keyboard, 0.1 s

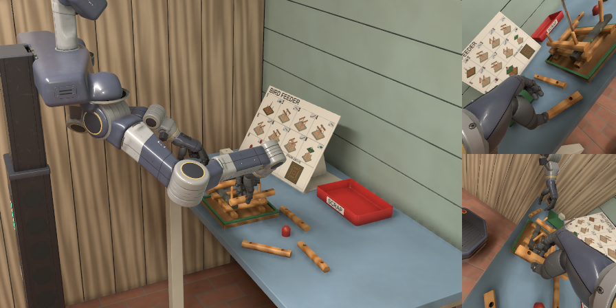R 53 897 1723, -3 99 10, -41 -11 91, 16, tips 14 30 125, 24 61 126, 7 62 125, -10 43 56, -22 41 51. L -124 949 2040, 10 100 0, -99 10 -8, 37, tips 15 -21 124, 24 -72 125, 6 -72 125, -10 -41 60, -22 -40 55. Base. Camera 1021, 0 40 92, 100 -1 0

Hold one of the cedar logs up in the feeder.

R> d1 f21 s5 x15 L> d5 r11 s5 e4 ring 0 0 2
